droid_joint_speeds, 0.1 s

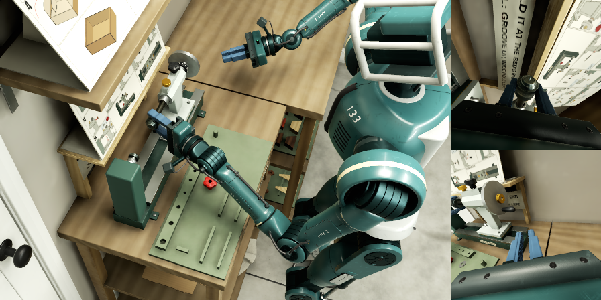R joints -15 92 -22 122 -58 -25 -44, 470 -341 164, 92 29 -26, 30 -96 0, 12. L joints 22 1 -26 95 14 -24 -92, 614 -10 211, 87 -50 0, 0 0 100, 36. Torso joints 452. Base. Camera 305 867 1324, 7 -59 -80, -98 -17 4

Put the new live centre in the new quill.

[0.00, 0.00, 0.00, 0.00, 0.00, 0.01, 0.00, 0.89, -0.01, -0.09, -0.01, -0.03, -0.08, 0.00, 0.00, 1.00, 0.000, 0.000, 0.000, 0.00]
